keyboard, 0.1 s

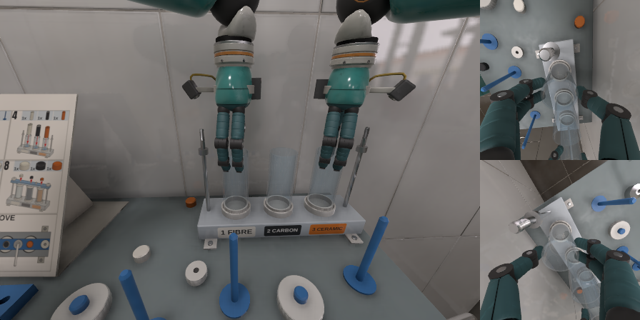R 172 121 303, 0 100 1, -41 1 -91, 45, tips 0 -32 145, 12 29 146, -12 30 146. L -8 120 296, 1 100 0, 15 0 99, 44, tips 0 32 145, 12 -30 146, -12 -30 146. Base. Camera 1077, 0 39 92, 100 0 0

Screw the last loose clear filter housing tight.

R> e12 x15 L> w1 e12 x14
